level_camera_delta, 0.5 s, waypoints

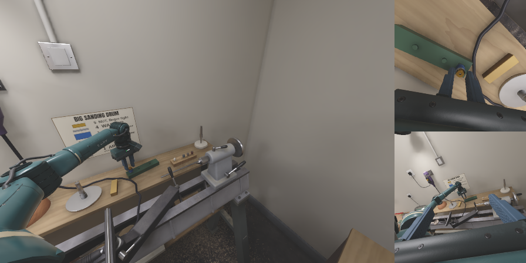R 246 -30 125, -74 20 64, 67 18 72, 110. L -346 450 529, -2 100 0, -54 -1 -84, 23. Base. Head 18 26. Camera 513, 0 43 90, 100 0 0

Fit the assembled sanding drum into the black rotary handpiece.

R500500500 L500501500502385501500 B500500500
